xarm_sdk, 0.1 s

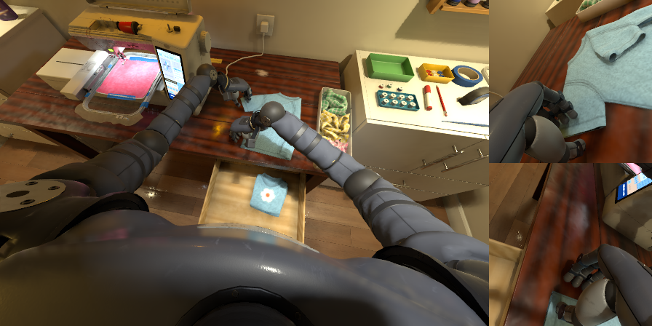R 464 92 225, -1 -3 -100, 30 95 -3, 30, tips 15 25 124, 21 69 125, 4 70 125, -12 70 121, -28 72 110. L 672 125 226, 10 -12 -99, -65 74 -16, 30, tips 15 -24 125, 21 -69 125, 4 -69 126, -13 -70 122, -28 -72 109. Base. Camera 110 11 802, 41 8 -91, 19 -98 0
right.set_servo_cartesian([463.8, 91.9, 224.8, -178.2, 0.2, 162.3])
right.set_gripper_position(264)
right.move_thumb(14.9, 24.7, 124.4)
right.move_index(21.1, 69.5, 125.5)
right.move_middle(4.4, 69.6, 125.1)
right.move_ring(-12.4, 70.1, 121.4)
right.move_little(-27.9, 71.9, 109.5)
left.set_servo_cartesian([672.2, 125.1, 225.5, -171.1, 0.0, -138.7])
left.set_gripper_position(267)
left.move_thumb(15.0, -24.2, 124.7)
left.move_index(21.2, -69.1, 125.4)
left.move_middle(3.9, -69.5, 125.5)
left.move_ring(-12.7, -69.8, 121.8)
left.move_little(-27.7, -71.5, 109.4)
base.move(0.0, 0.0, 0.0)

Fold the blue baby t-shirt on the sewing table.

right.set_servo_cartesian([464.1, 92.0, 223.4, -178.2, 0.2, 162.3])
right.move_thumb(15.2, 24.0, 124.9)
right.move_index(21.1, 69.3, 125.0)
right.move_middle(4.4, 69.5, 125.1)
right.move_ring(-12.5, 70.0, 121.4)
right.move_little(-27.8, 72.5, 109.3)
left.set_servo_cartesian([672.2, 125.2, 224.4, -171.1, 0.0, -138.6])
left.set_gripper_position(269)
left.move_thumb(15.2, -24.0, 124.7)
left.move_index(21.1, -69.7, 125.3)
left.move_ring(-12.7, -69.4, 121.8)
left.move_little(-27.7, -71.7, 109.4)
base.move(0.2, 0.0, 0.0)
